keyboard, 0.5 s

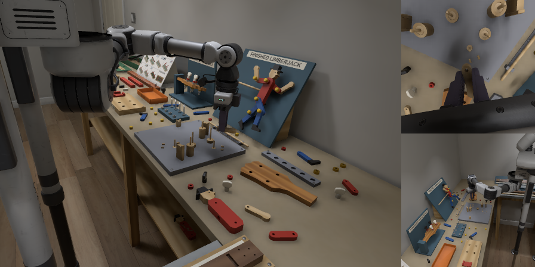R 90 335 773, 0 100 0, 30 0 95, 14. Base. Camera 440, 2 43 90, 100 -5 0

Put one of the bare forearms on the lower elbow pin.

> a6 f30 w11 q7 x14
